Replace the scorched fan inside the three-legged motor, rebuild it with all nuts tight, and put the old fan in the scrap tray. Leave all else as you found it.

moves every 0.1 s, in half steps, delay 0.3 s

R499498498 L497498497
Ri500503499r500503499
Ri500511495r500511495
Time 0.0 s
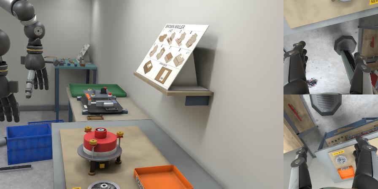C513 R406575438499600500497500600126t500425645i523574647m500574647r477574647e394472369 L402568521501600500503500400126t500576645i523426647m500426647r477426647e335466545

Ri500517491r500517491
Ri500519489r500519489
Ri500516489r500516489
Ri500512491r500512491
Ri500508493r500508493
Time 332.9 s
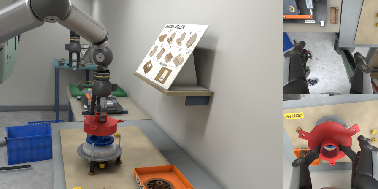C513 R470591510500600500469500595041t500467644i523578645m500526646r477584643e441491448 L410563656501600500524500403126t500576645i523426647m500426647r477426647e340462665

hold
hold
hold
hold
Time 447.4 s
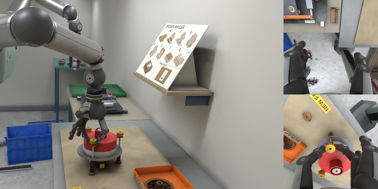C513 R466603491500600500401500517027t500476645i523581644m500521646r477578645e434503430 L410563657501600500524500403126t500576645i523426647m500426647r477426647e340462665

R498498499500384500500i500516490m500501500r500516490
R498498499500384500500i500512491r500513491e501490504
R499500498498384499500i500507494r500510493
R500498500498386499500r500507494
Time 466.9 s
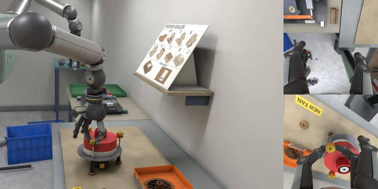C513 R466604491500600500407500537025t500477645i523578645m500520646r477589640e434507429 L410563657501600500524500403126t500576645i523426647m500426647r477426647e340462665

R499498498500386500500i500503499r500502499e499488502
R499498496498386499500t500500499i500514493m500501500r500507495
R499498498498386499500t500500501i500517490r500509493
R498498499498386499500t500500501i500515490m500501500e502488507
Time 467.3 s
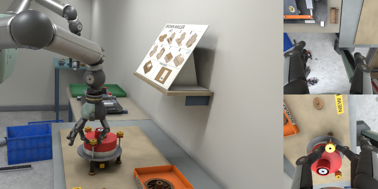C513 R466604491500600501407500463028t500475645i523578645m500521646r477589640e434505430 L410563657501600500524500403126t500576645i523426647m500426647r477426647e340462665

R500498500500386500500i500508493m500501500r500504497
R498498499500386500500i500507495r500504497
R498498499500386500500r500504497e502488507
R498498499498386499500r500504496
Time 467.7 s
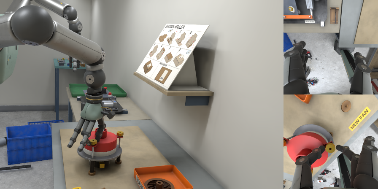C513 R466604490500600500479500402029t500475645i523594636m500522646r477596635e434502431 L410563657501600500524500403126t500576645i523426647m500426647r477426647e340462665

R498500499498386499500i500505495r500504496
R500500500500384500500e502488507
R500498500500394500500r500502498
R498498499498434499500
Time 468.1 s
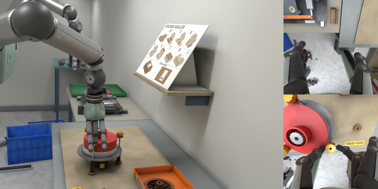C513 R466604491500600500561500421030t500475645i523600631m500523646r477597634e434500431 L410563657501600500524500403126t500576645i523426647m500426647r477426647e340462665

hold
R498498499500496500500
hold
hold
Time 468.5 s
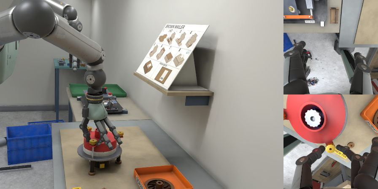C513 R467604491500600500587500451030t500475645i523602629m500523646r477596635e434498432 L410563657501600500524500403126t500576645i523426647m500426647r477426647e340462665

R498498499500504500500t500502500m500499500r500507494
R498498499500510500500t500506500m500495500
R497498497500518500500
R497498497501530498500t500506500m500495500
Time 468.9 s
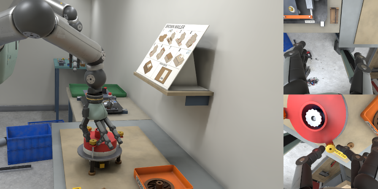C513 R467604491500600500587500450029t500475645i523602629m500522646r477596635e434499432 L410563656501600500524500403126t500576645i523426647m500426647r477426647e340462665

R499498498502564499500t500502499m500499499
R499500498502598501500t500508497i500499501m500490496r500501499e501506498
R499500498500612500500t500513494i500497503m500481492r500497502
R498498499500616500500t500517493i500494505m500477490r500494505
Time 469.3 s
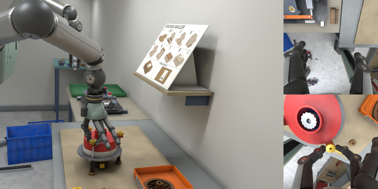C513 R466603491501600500569500428023t500479646i523602629m500520647r477601631e434500431 L410563657501600500524500403126t500576645i523426647m500426647r477426647e340462665

R498498499502614501500i500494505r500493505
R499498498502616499500i500494505r500495504e501508498
R497498497501618498500i500494505
R496498499500616500500i500493505r500499501
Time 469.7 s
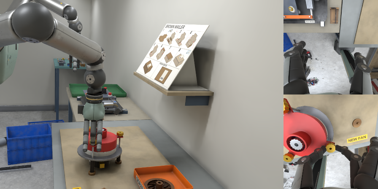C513 R466604490500600500491500400020t500480645i523597633m500518646r477593637e434502431 L410563657501600500524500403126t500576645i523426647m500426647r477426647e340462665

R498498499502616501500i500493504m500478491
R498498499502616501500i500493504e501508498
R496498499502616499500i500493504
R496498499501616498500i500493504
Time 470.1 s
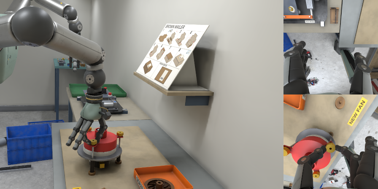C513 R466604491500600500412500453020t500480645i523588640m500518646r477589640e434505430 L410563657501600500524500403126t500576645i523426647m500426647r477426647e340462665

R498498499500618500500i500493504e504508501
R498498499502618501500
R498498499502616501500e501504498
R498498499502608501500
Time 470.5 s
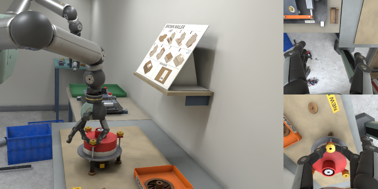C513 R466604491501600500404501528020t500480645i523582643m500518646r477589640e434507429 L410563657501600500524500403126t500576645i523426647m500426647r477426647e340462665

R498498499500568500500
hold
hold
hold
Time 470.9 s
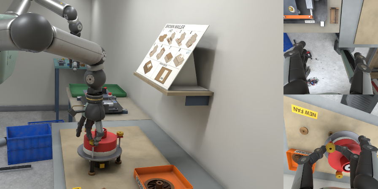C513 R466604491500600500447500585020t500480645i523579645m500518646r477589640e434508429 L410563656501600500524500403126t500576645i523426647m500426647r477426647e340462665

R496498499500496500500t500508497m500488496
R496498499500490500500t500501500m500499500
R496498499500480500500t500499500m500501500
R496498499500464500500
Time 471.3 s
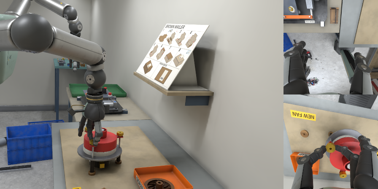C513 R466604491500600500446500584021t500480645i523579645m500518646r477589640e434508429 L410563657501600500524500403126t500576645i523426647m500426647r477426647e340462665

R498498499498430499500t500499500m500501500e504490507
R498498499498400499500
R498498499500388500500t500498500m500502500
R498500499500384500500t500498499e500490500
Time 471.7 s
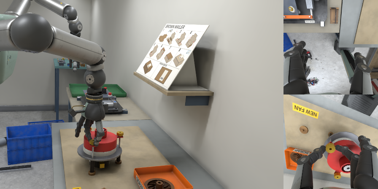C513 R466604490500600500423500564025t500478645i523579645m500520646r477589640e434507429 L410563656501600500524500403126t500576645i523426647m500426647r477426647e340462665

R498500499500386500500
R498498499498386499500i500503499r500502499
R499498498498384499500i500513493r500507495e501492502
R499498498498384499500i500517489m500501500r500509493
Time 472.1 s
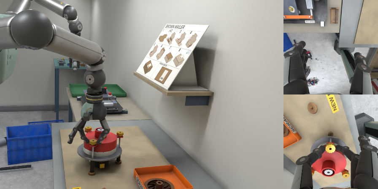C513 R466604491500600500401500484028t500476645i523579645m500522646r477589640e434505430 L410563657501600500524500403126t500576645i523426647m500426647r477426647e340462665

R499498498500384500500i500514490e500484506
R498498499500384500500i500511491r500507494
R498498499500386500500t500500501i500508494r500507494
R500498500500386500500i500505496r500507494
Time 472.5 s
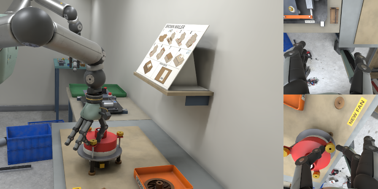C513 R466604490500600500458500409029t500475644i523596635m500522646r477596635e434503430 L410563657501600500524500403126t500576645i523426647m500426647r477426647e340462665

R500498500498384499500r500504496e504488507
R498500499498384499500i500501499r500502498
R498500499498386499500
R498498499500394500500e502486509
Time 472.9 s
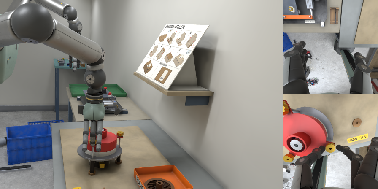C513 R466604490500600500542500409029t500475645i523602630m500523646r477602630e434501431 L410563656501600500524500403126t500576645i523426647m500426647r477426647e340462665

R498498499500434500500
R498498499500476500500
R498498499500496500500
hold
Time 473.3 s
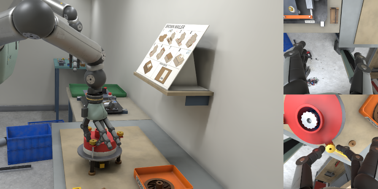C513 R467604490500600500587500451029t500475645i523602629m500523646r477602629e434498432 L410563657501600500524500403126t500576645i523426647m500426647r477426647e340462665

Rt500502500m500499500
R498500499500504500500t500506500m500496500
R496500499500510500500
R496498499500518500500t500501500m500496500
R498498499501530498500m500495500
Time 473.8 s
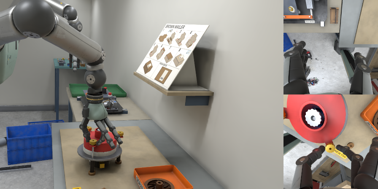C513 R467604490500600500587500451028t500476645i523602629m500522646r477602629e434498432 L410563657501600500524500403126t500576645i523426647m500426647r477426647e340462665

R499498498501564498500t500510496i500498502m500487495r500498502
R499498498502598501500t500520492i500494505m500474488r500494505
R496500499502616501500t500527487m500465480e501512496
R496498499502618501500t500526488i500494505m500466482r500494505
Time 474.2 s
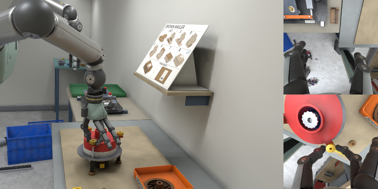C513 R467604490501600500570499428022t500478645i523602629m500519647r477602629e434500432 L410563657501600500524500403126t500576645i523426647m500426647r477426647e340462665

R498498499500618500500i500494505r500494505
R498498499500618500500i500493505m500466482r500493505e502508499
R496498499502616499500i500493505r500493505
R496498499502620499500e500504500
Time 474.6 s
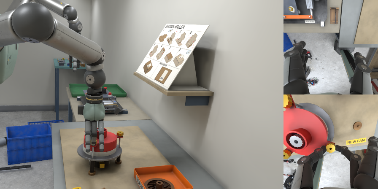C513 R466604490500600500500500400019t500480644i523596635m500517646r477596635e434503431 L410563657501600500524500403126t500576645i523426647m500426647r477426647e340462665

R496498499502618501500i500495503r500496503
R496496499500612500500
R496496499500588500500r500499500
R496498499500564500500i500497502r500501499
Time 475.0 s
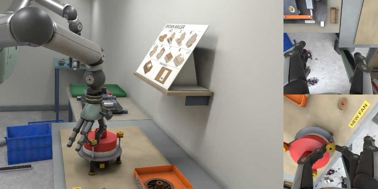C513 R466604491500600500416501446019t500480644i523588640m500517646r477589640e434504430 L410563656501600500524500403126t500576645i523426647m500426647r477426647e340462665

R496496499501552498500
R496496499501548498500
R496498499502548501500i500500499e501498502
R496498499502548501500
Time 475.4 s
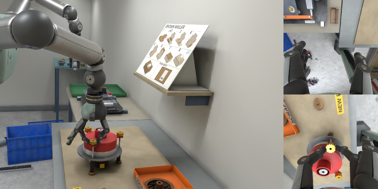C513 R466604491500600500400500493019t500480644i523585642m500517646r477585643e434506430 L410563657501600500524500403126t500576645i523426647m500426647r477426647e340462665

R496496499500546500500i500499500
R496496499500548500500i500496502
R498498501501548498500i500494503
R498498501501548498500
